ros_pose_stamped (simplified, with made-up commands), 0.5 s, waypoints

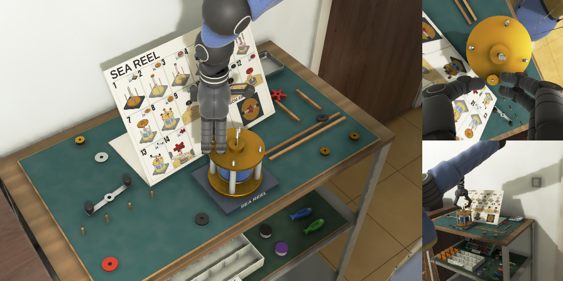R 664 -16 149, 0 0 -100, -72 70 0, 25, tips 0 -25 158, 15 22 160, -15 22 160. Base. Camera 54 594 1039, 49 -49 -72, -70 -72 1
pose: {position: {x: 0.6640, y: -0.0158, z: 0.1493}, orientation: {x: 0.389, y: -0.921, z: 0.002, w: 0.001}}
gripper: {position: 0.0250}
thumb: {thumb_x: 0.0000, thumb_y: -0.0254, thumb_z: 0.1581}
index: {index_x: 0.0152, index_y: 0.0221, index_z: 0.1598}
middle: {middle_x: -0.0152, middle_y: 0.0220, middle_z: 0.1599}
base: {forward: 0.0000, left: 0.0000, turn_left: 0.000}

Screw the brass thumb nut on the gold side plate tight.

pose: {position: {x: 0.6651, y: -0.0161, z: 0.1360}, orientation: {x: 0.532, y: -0.847, z: 0.001, w: -0.001}}
gripper: {position: 0.0216}
thumb: {thumb_x: 0.0000, thumb_y: -0.0230, thumb_z: 0.1586}
index: {index_x: 0.0152, index_y: 0.0214, index_z: 0.1597}
middle: {middle_x: -0.0152, middle_y: 0.0218, middle_z: 0.1598}
